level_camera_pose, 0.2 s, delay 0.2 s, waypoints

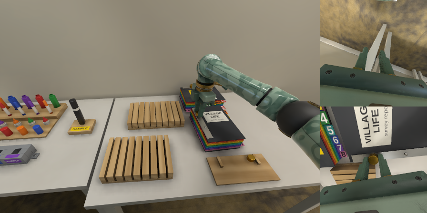R 172 396 480, 0 100 0, 24 0 -97, 24. L -189 674 83, 18 96 24, -97 21 -13, 28. Base. Head -12 37. Camera 1336, 0 61 80, 100 0 0
R543599370500600500524500403024 L453668271518596524403521487028 B500500500 E500500

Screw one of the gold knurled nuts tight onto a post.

R543599370500600499440499420018 L453669271
